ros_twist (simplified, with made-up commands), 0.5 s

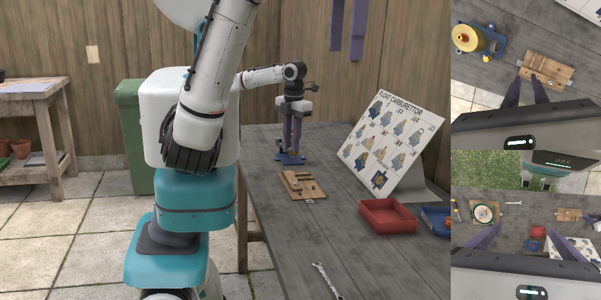R 360 -94 1342, 0 0 -100, 0 100 0, 128. L 344 361 966, -1 1 -100, 58 -82 -1, 28. Base. Camera 107 -919 1437, 1 94 -35, 100 -2 -2

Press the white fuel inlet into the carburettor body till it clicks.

right_twist: {linear: {x: 0.000, y: 0.000, z: 0.000}, angular: {x: 0.00, y: 0.00, z: 0.00}}
right_gripper: {position: 0.128}
left_twist: {linear: {x: -0.001, y: -0.184, z: -0.059}, angular: {x: 0.00, y: -0.01, z: 0.77}}
left_gripper: {position: 0.028}
cmd_vel: {linear: {x: 0.000, y: 0.000}, angular: {z: 0.000}}
